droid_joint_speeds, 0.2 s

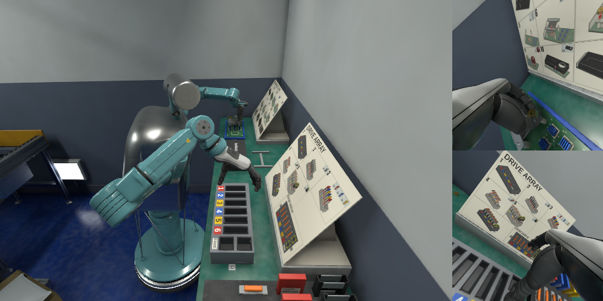R joints 85 119 -22 134 106 -88 47, 339 -419 241, 0 0 -100, 94 -35 0, 96, tips 15 -12 123, 21 106 124, 4 106 125. L joints 126 73 -105 109 59 -96 96, 542 470 78, 0 0 -100, -45 -89 0, 15, tips 16 -31 124, 24 -60 126, 6 -61 125. Torso joints 137. Base. Camera 221 -966 701, 13 85 -52, 99 -17 -3

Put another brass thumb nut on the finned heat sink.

[0.00, 0.00, 0.00, 0.00, 0.00, 0.00, 0.00, 0.00, 0.000, 0.000, 0.000, 0.000, 0.000, 0.000, 0.000, 0.000, 0.000, -0.07, 0.01, -0.02, 0.01, -0.04, 0.06, 0.05, 1.00, 0.000, 0.000, 0.000, 0.000, 0.000, 0.000, 0.000, 0.000, 0.000, 0.000, 0.000, 0.000, 0.00]
